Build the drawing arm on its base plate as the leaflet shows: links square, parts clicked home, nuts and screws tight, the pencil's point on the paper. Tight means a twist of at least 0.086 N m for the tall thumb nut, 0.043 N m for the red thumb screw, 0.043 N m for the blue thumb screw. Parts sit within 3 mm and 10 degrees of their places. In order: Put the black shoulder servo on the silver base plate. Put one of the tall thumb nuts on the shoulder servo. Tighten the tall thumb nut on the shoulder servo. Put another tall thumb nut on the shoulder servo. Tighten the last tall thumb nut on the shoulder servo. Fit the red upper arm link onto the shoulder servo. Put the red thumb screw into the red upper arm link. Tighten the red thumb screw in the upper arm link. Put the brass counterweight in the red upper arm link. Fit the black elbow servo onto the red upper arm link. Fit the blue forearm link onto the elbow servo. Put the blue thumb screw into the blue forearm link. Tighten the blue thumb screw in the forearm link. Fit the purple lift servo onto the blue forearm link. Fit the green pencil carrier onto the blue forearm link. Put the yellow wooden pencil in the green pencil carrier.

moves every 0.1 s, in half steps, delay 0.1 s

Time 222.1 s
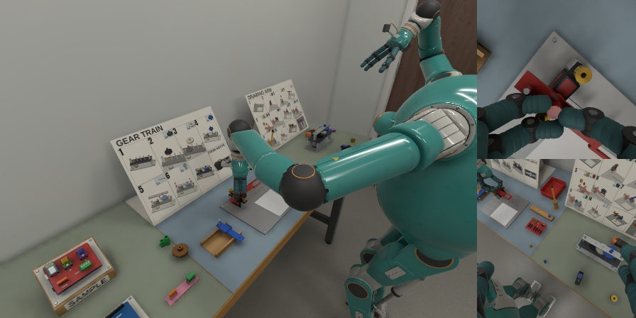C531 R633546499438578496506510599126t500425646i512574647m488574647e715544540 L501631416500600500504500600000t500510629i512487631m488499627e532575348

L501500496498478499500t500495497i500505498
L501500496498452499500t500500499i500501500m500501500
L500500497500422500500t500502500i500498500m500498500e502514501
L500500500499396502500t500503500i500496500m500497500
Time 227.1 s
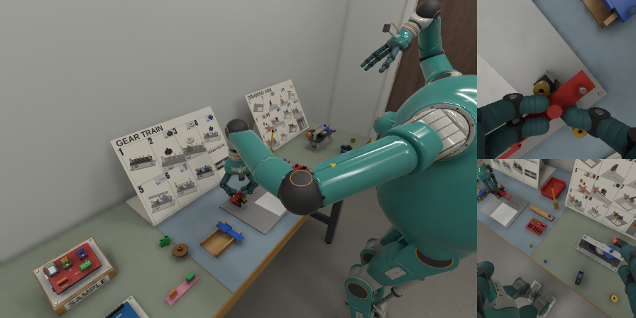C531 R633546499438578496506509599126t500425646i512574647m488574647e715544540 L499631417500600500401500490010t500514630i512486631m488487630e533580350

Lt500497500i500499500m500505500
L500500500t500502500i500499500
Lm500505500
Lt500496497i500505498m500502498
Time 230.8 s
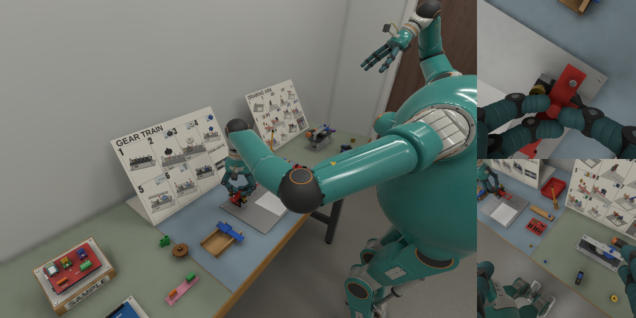C531 R633546499438578496506509599126t500425646i512574647m488574647e715544540 L499631417500600500402500521002t500511630i512485632m488499627e532579350

Lt500507499i500493499m500488501
Lt500505500i500497499m500488502
Li500501499m500489503
hold
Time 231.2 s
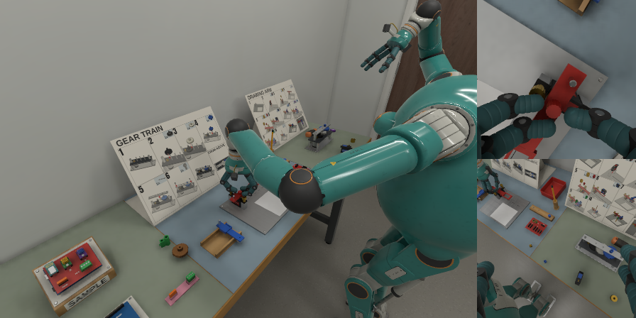C531 R633546499438578496506509599126t500425646i512574647m488574647e715544540 L499631417500600500402500522014t500517629i512480631m488490628e532579350

Li500503500
Li500502500
hold
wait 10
R490518515493498486500t500505500i500495500m500495500 L503474500496512502500
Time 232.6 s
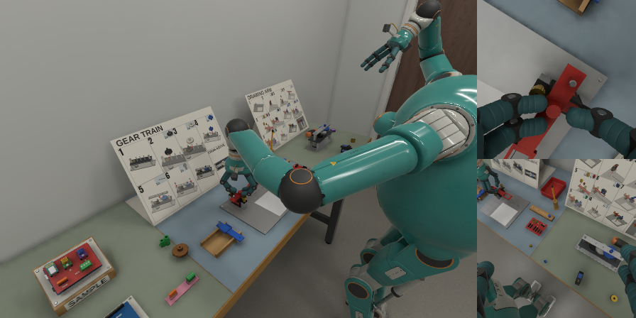C531 R633546499438578496506509599126t500425646i512574647m488574647e715544540 L499631417500600500402500521017t500517630i512483631m488484630e532579350

R478536531487498473500t500512500i500488500m500488500 L503448500492526503500
R477546551482500466500 L500436503488542505500
R485552566480502462500t500510499i500490499m500490499 L500436503482556508500e486450519
R495554573482506466500t500507500i500489500m500489500 L502432501480562511500e488434514
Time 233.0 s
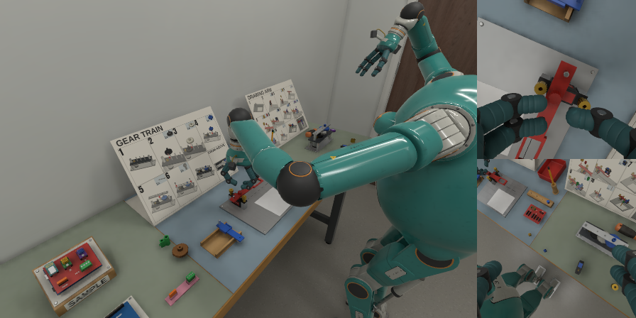C531 R629554507455588486508519598109t500436646i512562647m488562647e710546542 L499620417496600493410499545017t500517630i512484631m488484630e530571353

R504554575487510473500t500506500i500489500m500489500 L503430500481564513500e493438508
R511556573490514475500t500506500i500488500m500488500 L504432501485564514500e497442500
R513560567491516477500t500506500i500489498m500489498 L503434503487562515500e501444493
R511568557493518478500t500507500i500488494m500488494 L503434505489562519500e505454488
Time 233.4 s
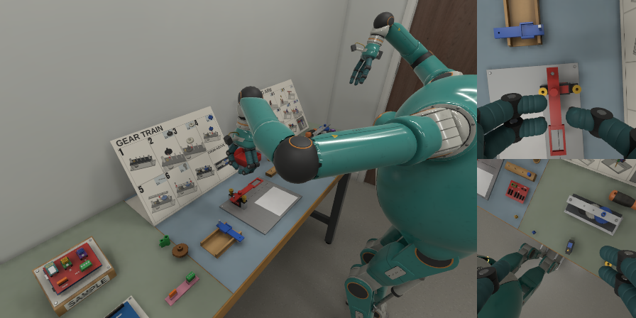C531 R631567523474594479520527594088t500444646i512549647m488549647e710551543 L500605417479597485442500581017t500517630i512484631m488484630e529557353

R509574548493520481500t500508500i500488488m500488488 L505432510490562521500
R505582536496524480500t500509499i500488486m500488486 L510438516493562520500
R502586528496526480500t500509495i500489490m500489490 L513442525497564521500
R499588520497528479500t500509492i500491495m500491495 L515450534500564521500
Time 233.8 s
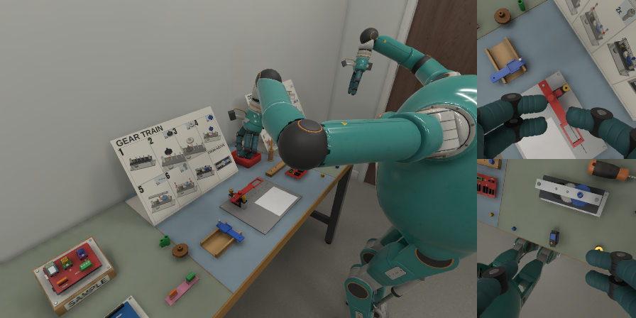C531 R633584532485596477540527588062t500454645i512533634m488533634e711556543 L501591420458591494486500599016t500517630i512484631m488484630e531551349

R500588516498532477500t500509488i500497498m500497498 L517458544503562521500
R502588515501536477500t500512488i500496499m500496499 L521472552504562520500
R505588515503538476500t500510492 L522484557506562521500
R511590515506538478500t500508496i500498500m500498500 L524498558510562519500
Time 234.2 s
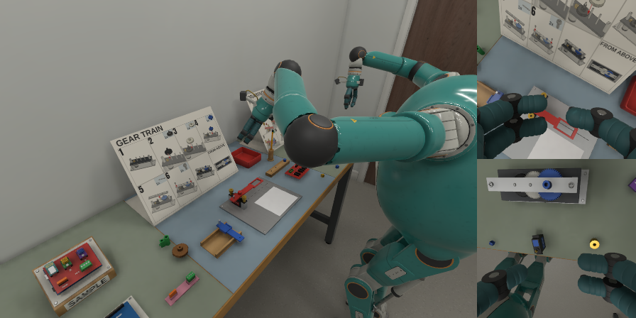C531 R633601536495597478561521576045t500465634i512527631m488527631e709561544 L504583429447584515527500596016t500517630i512484631m488484630e532548347

R515588513510540479500t500499503i500498500m500498500 L521506558514564517500
R525584508513542482500t500502502i500493498m500493498 L521514558517564517500
R534582506517544486500t500501499i500500501m500500501 L521518555518562516500
R543576503522542490500t500509495i500497499m500497499 L518520550518556513500
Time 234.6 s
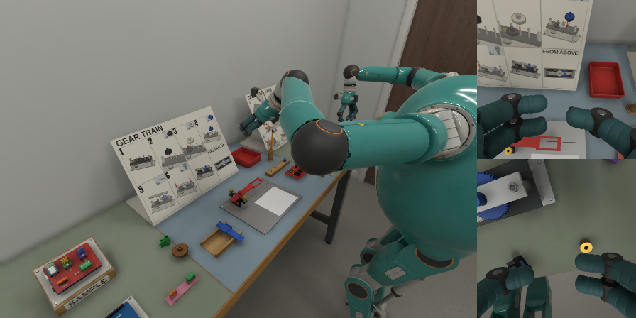C531 R637620538505599483584505554036t500470632i512524630m488524630e709567544 L509583443451573547569500572016t500517630i512484631m488484630e535549341

R548570499522538496500t500502498i500503501m500503501 L513518540516546509500
R547560498520530501500 L507512522510528504500
R537544497516522503500
R520524499509512502500
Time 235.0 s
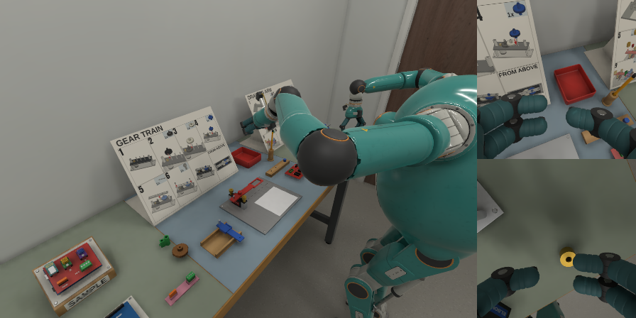C531 R648637539506600499596495526032t500475629i512524631m488524631e719566540 L513586452465564569589500545016t500517630i512484631m488484630e537551337

R506508500i500501500m500501500
hold
hold
R504512498501498498500 L500500500
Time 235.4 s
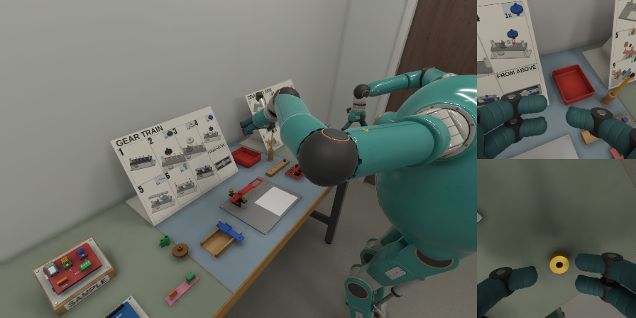C531 R649639539505600501597495523034t500474630i512525631m488525631e720566540 L513587452466564569589500545016t500517630i512484631m488484630e537551337

R508524497
R505530497
R500528500
R500518500
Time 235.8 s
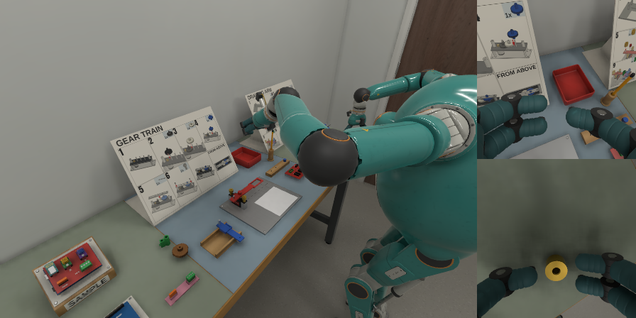C531 R650644538505600501597494524034t500474630i512525631m488525631e720568540 L513587452466564569589500545016t500517630i512484631m488484630e537551337

hold
hold
hold
Rt500506500i500495500m500495500
hold
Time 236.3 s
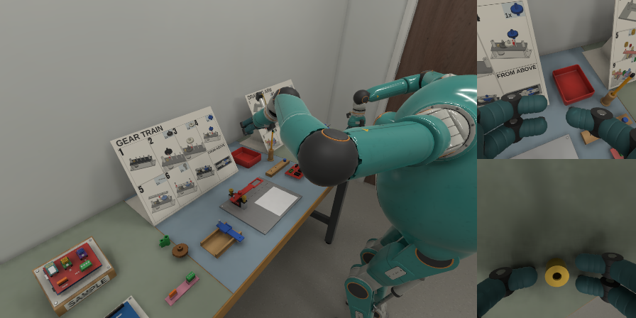C531 R650646538505600501597494524032t500475630i512524631m488524631e720569540 L513587452466564569589500545016t500517630i512484631m488484630e537551337

Ri500495500m500495500
Ri500495500m500495500
Rt500502500i500495500m500495500
Ri500495500m500495500
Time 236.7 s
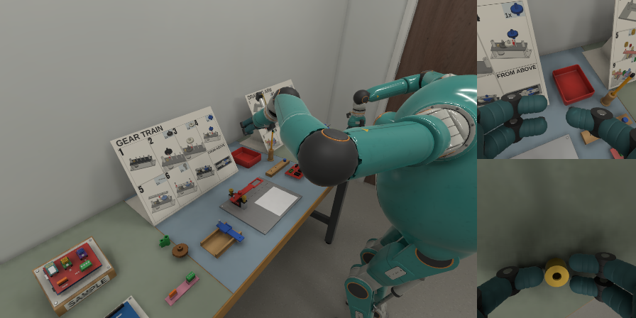C531 R650646538505600501597494524022t500480630i512519631m488519631e720569540 L513587452466564569589500545016t500517630i512484631m488484630e537551337

Rt500503500i500495500m500495500
Rt500504500i500495500m500495500
Rt500504500i500495500m500495500
Rt500499500i500495500m500500499
